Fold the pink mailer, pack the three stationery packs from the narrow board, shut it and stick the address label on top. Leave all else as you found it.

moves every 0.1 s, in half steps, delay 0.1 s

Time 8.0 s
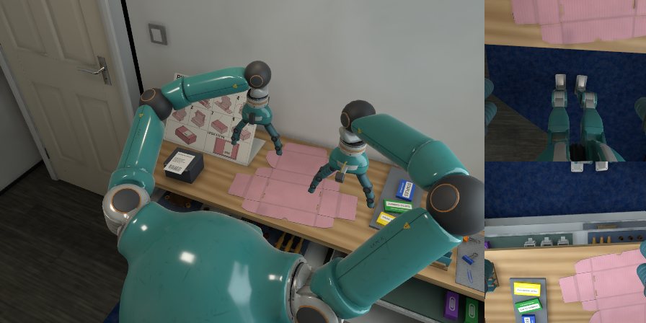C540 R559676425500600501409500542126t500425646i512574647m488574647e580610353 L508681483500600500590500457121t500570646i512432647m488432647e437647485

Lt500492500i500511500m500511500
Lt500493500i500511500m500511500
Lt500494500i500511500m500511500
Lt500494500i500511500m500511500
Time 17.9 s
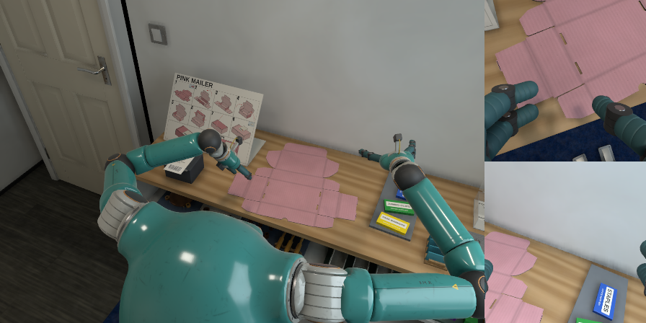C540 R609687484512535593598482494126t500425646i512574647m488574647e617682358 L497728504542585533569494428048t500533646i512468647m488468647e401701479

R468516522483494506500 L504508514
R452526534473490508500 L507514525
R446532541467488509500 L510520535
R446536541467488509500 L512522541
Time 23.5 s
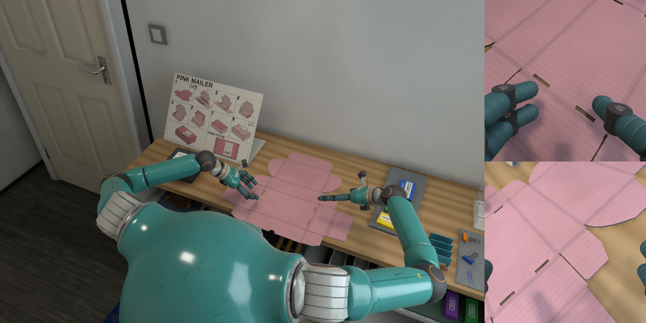C540 R583746492448559562585528544126t500425645i512574647m488574646e605709381 L507752505571569511514501401048t500533646i512468647m488468647e396714471

R523500492520476519500 L506506457507532481500
R524502491518476520500 L507510459507532481500
R525500493518476520500 L509512463504530480500
R517502494517482517500 L510516464504530480500
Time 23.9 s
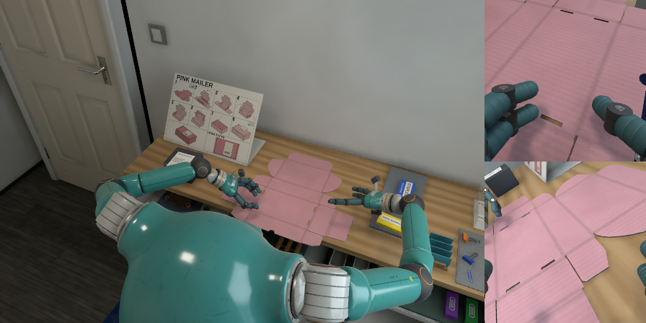C540 R588745489430540559571533562126t500425645i512574647m488574646e600714386 L509753495580559497491507401048t500533646i512468647m488468647e393717467

R507502497 L510520464504530480500
L510522469504526480500
L508524474503522483500
L504530485502514490500
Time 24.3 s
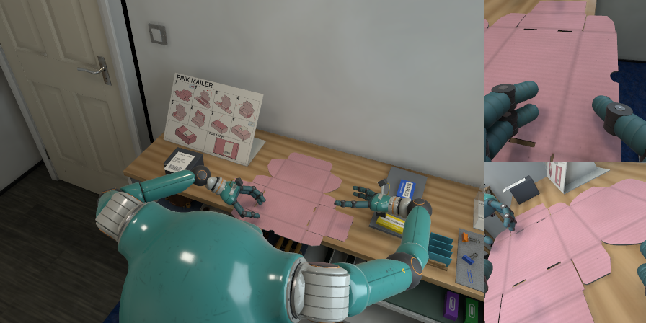C540 R589745488422530556563533570126t500425645i512574647m488574646e597714393 L511756488586548481472512405048t500533646i512468647m488468647e395724463

L502532495500506496500
L499528498
L500514500
hold
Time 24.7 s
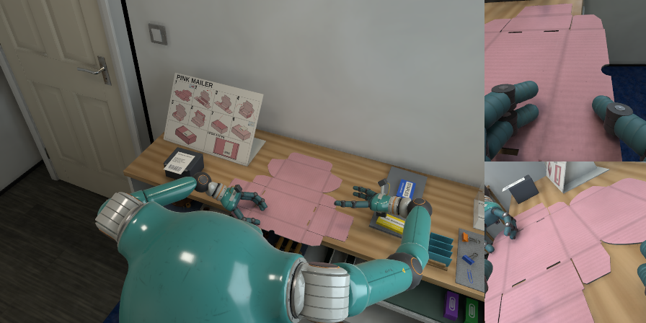C540 R589745488423531556563533570126t500425645i512574647m488574646e597714393 L512761486587543476467515407048t500533646i512468647m488468646e397729460

hold
hold
hold
hold
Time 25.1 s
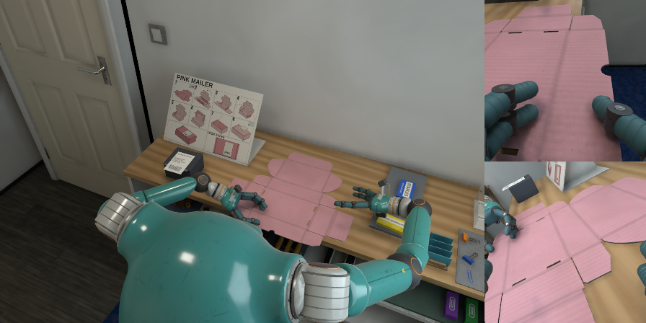C540 R589745488423531555563533570126t500425645i512574647m488574646e597714393 L512761486587542476467515407048t500533645i512468647m488468646e397729460

R502498504
hold
Lt500501500m500500501
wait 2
L496512497513502499500
R502502504 L494510496523502492500
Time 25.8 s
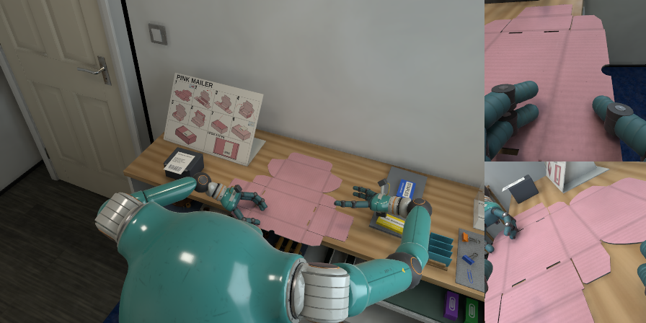C540 R589745489423531556563533570126t500425645i512574647m488574646e597714393 L512761486587542476467515407048t500533645i512468647m488468646e397729460

R500508513 L493508494528502489500
R496516524500502500500 L491506495530502488500
R484522532 L494506496532502487500
R476526529 L494506496531502486500
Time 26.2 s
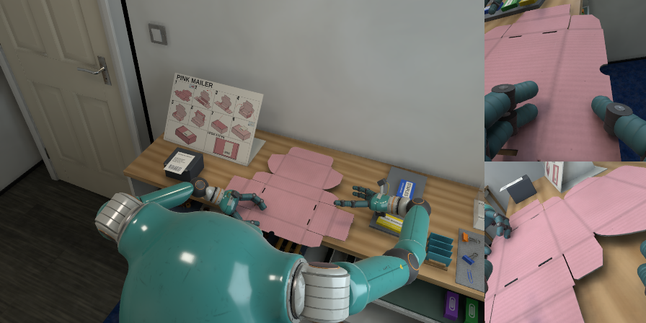C540 R589747491423530556564533570126t500425645i512574647m488574646e595713397 L511761485590539482468534412047t500532645i512468647m488467647e394732455

R471524527 L496506495531500486500t500502501e489516472
R473522522 L496506497528500489500
R483512515 L497506499517500494500m500501499
hold
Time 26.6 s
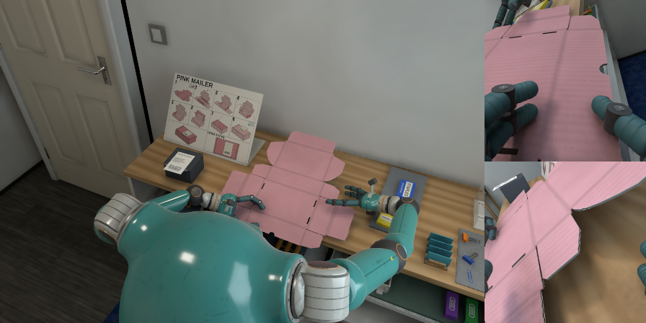C540 R584752497423530556564533570126t500425645i512574647m488574646e590713404 L510761484594532490472555421048t500532646i512468647m488467647e392736449

hold
Lt500502500
hold
R500502500
R500504500
R499504498 Lt500503500
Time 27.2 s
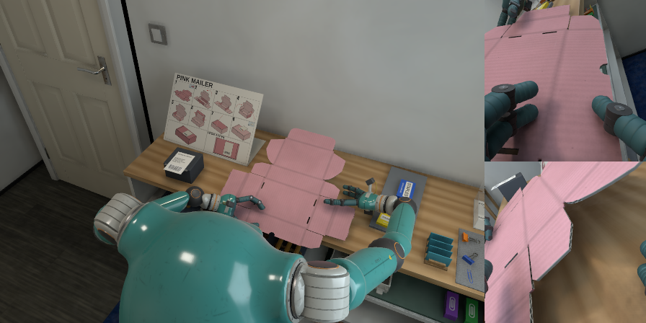C540 R583752497423531556564533570126t500425645i512574647m488574646e589713404 L510761484594532490473557423048t500533646i512468647m488468646e392736449

hold
hold
hold
R481502511
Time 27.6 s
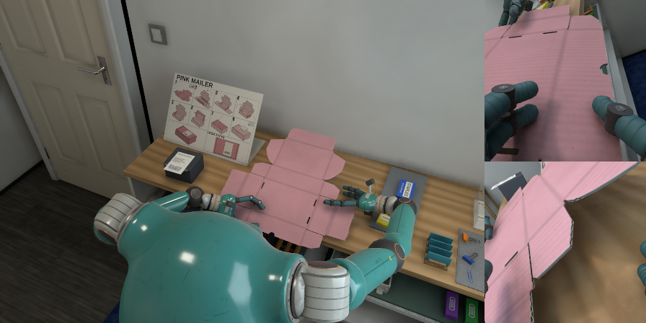C540 R583752497423531556564533570126t500425645i512574647m488574646e589713404 L510761484594532491473557423048t500533645i512468647m488468646e392736449

R459502521
R437502534
R427502538
R433502536 L499506503490500507500
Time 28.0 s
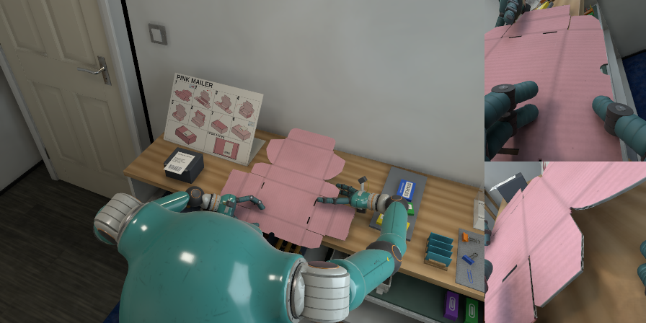C540 R577753500423531556564533570126t500425645i512574647m488574646e587716404 L510761484594532491473557423048t500533645i512468647m488468646e392736449

R450502526e488506508 L501506506479500512500m500500501
R474500515 L502506508474500515500t500503501
L502508508471500518500
L502514508471500518500
